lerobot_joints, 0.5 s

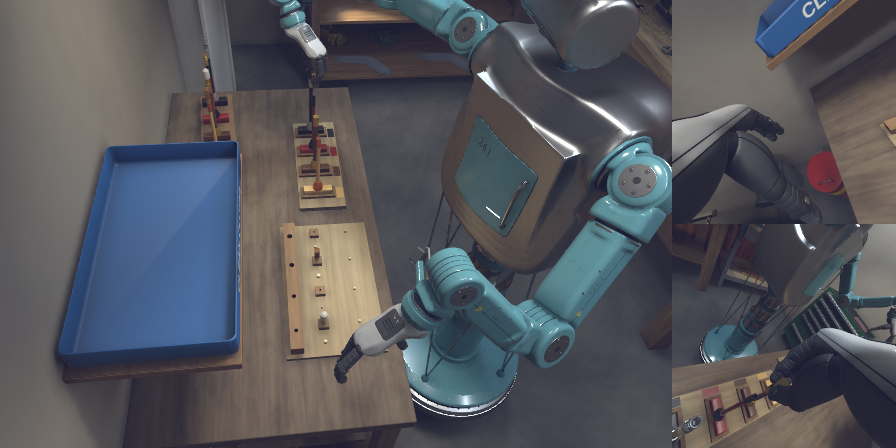R joints 40 86 -36 77 121 -106 -112, 307 -522 284, 0 0 -100, -29 96 0, 2, tips 15 37 124, 24 55 125, 7 55 126. L joints 43 17 -10 108 18 -106 15, 537 247 292, 0 0 -100, -100 0 0, 96, tips 15 12 123, 21 -106 124, 4 -106 125. Torso joints 395. Base. Camera 782 552 1104, -30 -56 -77, -90 43 4
{"right_j1.pos": 40.3, "right_j2.pos": 86.3, "right_j3.pos": -35.8, "right_j4.pos": 77.5, "right_j5.pos": 121.0, "right_j6.pos": -106.2, "right_j7.pos": -112.4, "right_grip.pos": 2, "right_thumb_x.pos": 15.1, "right_thumb_y.pos": 37.5, "right_thumb_z.pos": 124.4, "right_index_x.pos": 23.6, "right_index_y.pos": 54.7, "right_index_z.pos": 125.0, "right_middle_x.pos": 6.6, "right_middle_y.pos": 54.9, "right_middle_z.pos": 125.9, "left_j1.pos": 42.6, "left_j2.pos": 17.0, "left_j3.pos": -10.0, "left_j4.pos": 107.5, "left_j5.pos": 17.7, "left_j6.pos": -105.8, "left_j7.pos": 14.8, "left_grip.pos": 100, "left_thumb_x.pos": 15.2, "left_thumb_y.pos": 12.0, "left_thumb_z.pos": 123.1, "left_index_x.pos": 21.2, "left_index_y.pos": -105.7, "left_index_z.pos": 124.2, "left_middle_x.pos": 4.1, "left_middle_y.pos": -106.2, "left_middle_z.pos": 125.3, "t1.pos": 395.3, "forward.pos": 0.0, "left.pos": 0.0, "turn_left.pos": 0.0}

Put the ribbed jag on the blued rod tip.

{"right_j1.pos": 38.1, "right_j2.pos": 83.8, "right_j3.pos": -37.0, "right_j4.pos": 72.7, "right_j5.pos": 121.7, "right_j6.pos": -105.8, "right_j7.pos": -117.0, "right_grip.pos": 0, "right_thumb_x.pos": 14.6, "right_thumb_y.pos": 46.6, "right_thumb_z.pos": 121.4, "right_index_x.pos": 22.5, "right_index_y.pos": 50.5, "right_index_z.pos": 123.3, "right_middle_x.pos": 6.2, "right_middle_y.pos": 49.2, "right_middle_z.pos": 123.5, "left_j1.pos": 42.7, "left_j2.pos": 17.0, "left_j3.pos": -10.0, "left_j4.pos": 107.5, "left_j5.pos": 17.7, "left_j6.pos": -105.8, "left_j7.pos": 14.8, "left_grip.pos": 100, "left_thumb_x.pos": 15.2, "left_thumb_y.pos": 12.0, "left_thumb_z.pos": 123.1, "left_index_x.pos": 21.2, "left_index_y.pos": -105.7, "left_index_z.pos": 124.2, "left_middle_x.pos": 4.1, "left_middle_y.pos": -106.2, "left_middle_z.pos": 125.3, "t1.pos": 395.2, "forward.pos": -0.1, "left.pos": -0.1, "turn_left.pos": 0.0}
